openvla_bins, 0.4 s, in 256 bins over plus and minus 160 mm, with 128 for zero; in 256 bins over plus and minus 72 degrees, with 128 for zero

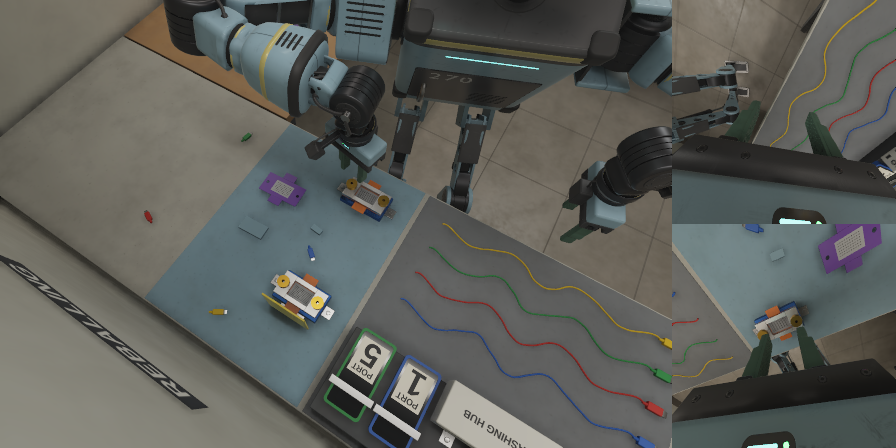R 37 -112 767, 2 40 91, -71 -64 30, 36. L 454 -7 723, 0 41 91, -30 87 -39, 64. Base. Camera 811, -1 -41 -91

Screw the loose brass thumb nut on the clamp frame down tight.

118 124 122 128 126 124 83 128 128 128 128 128 128 149 128 128 128
